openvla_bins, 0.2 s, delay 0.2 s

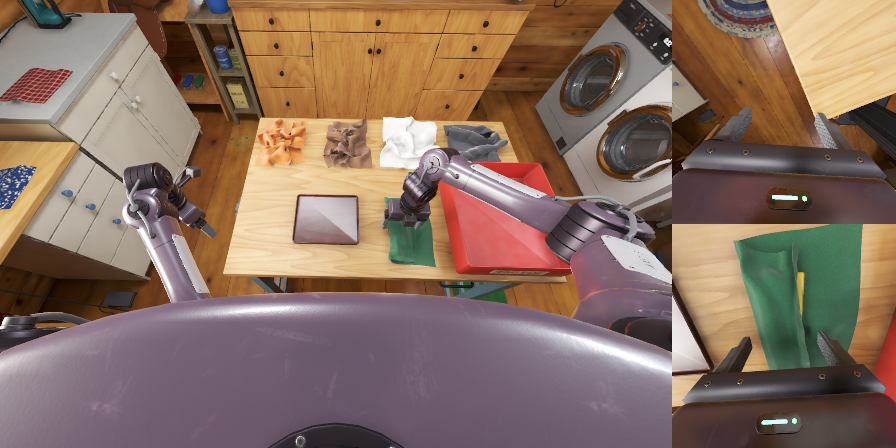R 211 4 786, 1 46 89, 100 3 -2, 95. L -394 3 694, 0 46 89, 84 48 -25, 92. Base. Head 0 63. Camera 735, 0 -45 -89

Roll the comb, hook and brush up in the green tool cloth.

129 130 132 128 128 128 214 128 128 128 128 128 128 213 128 128 128 128 128
